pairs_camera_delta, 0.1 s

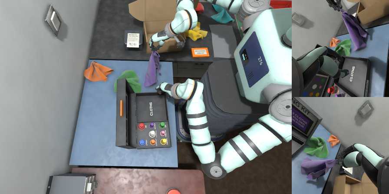R 53 -234 773, -2 39 92, -98 -17 5, 0, tips 12 42 103, 18 53 105, 4 48 103. L 92 -16 765, -2 39 92, 82 53 -21, 30, tips 13 -18 104, 17 -60 105, 4 -60 106. Base. Camera 870, 2 -39 -92

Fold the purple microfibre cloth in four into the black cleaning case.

R: position x=+0 y=+0 z=-10 thumb thumb_x=+2 thumb_y=+11 thumb_z=-4 index index_x=-1 index_y=-8 index_z=-2 middle middle_x=+1 middle_y=-1 middle_z=+0 | L: grip=-1 thumb thumb_x=+0 thumb_y=+0 thumb_z=+0 index index_x=+0 index_y=+0 index_z=+0 middle middle_x=+0 middle_y=+0 middle_z=+0 | base forward=+0 left=+0 turn_left=+0.0
